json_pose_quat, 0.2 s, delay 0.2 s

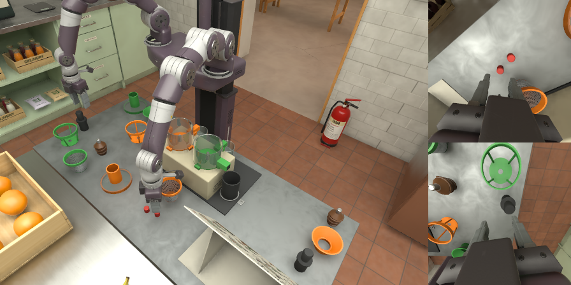R 460 -273 160, -1 0 -100, 31 -95 -1, 52. L 536 343 75, 0 0 -100, -65 -76 0, 42. Base. Camera 835 842 903, -56 -47 -68, -67 74 4
{"right": {"position": [0.460, -0.273, 0.160], "rotation": [0.002, -0.988, -0.154, 0.004], "gripper": 0.052}, "left": {"position": [0.536, 0.343, 0.075], "rotation": [0.001, -0.938, 0.348, -0.001], "gripper": 0.042}, "base": [0.000, 0.000, 0.000]}

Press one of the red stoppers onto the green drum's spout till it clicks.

{"right": {"position": [0.460, -0.273, 0.159], "rotation": [0.003, -0.988, -0.154, 0.005]}, "left": {"position": [0.536, 0.343, 0.070], "rotation": [0.002, -0.938, 0.348, -0.002]}}
